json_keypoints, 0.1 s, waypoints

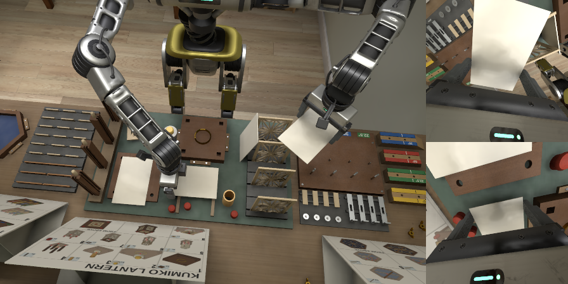R 520 -48 861, 0 0 -100, -100 0 0, 103. L 400 354 1058, 0 0 -100, -67 -74 0, 103. Base. Camera 822 78 1746, -45 -1 -89, -8 100 3
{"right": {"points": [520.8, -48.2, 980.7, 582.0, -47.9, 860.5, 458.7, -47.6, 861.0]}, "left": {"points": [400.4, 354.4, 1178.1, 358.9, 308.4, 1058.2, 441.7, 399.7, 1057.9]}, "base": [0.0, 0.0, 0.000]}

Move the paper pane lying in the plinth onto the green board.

{"right": {"points": [520.8, -48.3, 978.6, 576.3, -47.9, 858.4, 464.3, -47.7, 858.9]}, "left": {"points": [401.4, 355.6, 1178.1, 362.4, 312.6, 1059.1, 437.6, 395.6, 1057.2]}, "base": [-0.2, 0.0, 0.000]}
